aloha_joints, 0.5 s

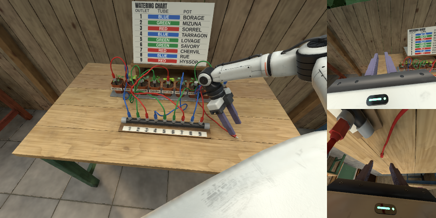R joints 88 54 -123 82 95 -101 2, 311 -463 62, -64 -30 -71, 43 -90 0, 62. L joints 95 50 -66 87 -104 51 -165, 700 217 505, 85 -39 -36, -42 -91 0, 24. Torso joints 405. Base. Head -25 49. Camera 141 -33 571, 59 -28 -76, -43 -90 0
[1.658, 0.871, -1.148, 1.520, -1.818, 0.891, -2.873, 0.19, 1.539, 0.941, -2.145, 1.436, 1.666, -1.760, 0.027, 0.49, 0.405, 0.000, 0.000, 0.000, -0.440, 0.857]

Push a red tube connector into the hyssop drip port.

[1.657, 0.872, -1.148, 1.521, -1.819, 0.890, -2.872, 0.19, 1.492, 0.923, -2.192, 1.427, 1.651, -1.675, 0.022, 0.21, 0.406, 0.000, 0.000, 0.000, -0.439, 0.857]
